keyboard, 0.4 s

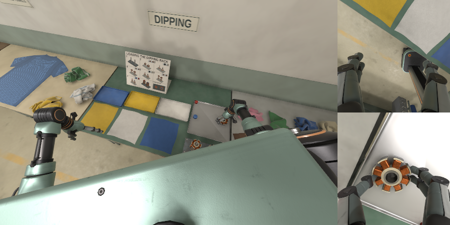R 446 846 393, 0 100 0, -93 0 -37, 72, tips 0 -46 145, 12 42 146, -12 42 147. L -478 640 207, 0 100 0, 97 0 23, 126, tips 0 75 145, 12 -74 147, -12 -74 147. Base. Camera 874, 0 88 48, 100 0 0

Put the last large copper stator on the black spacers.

R> a5 r58 s10 e1 x15
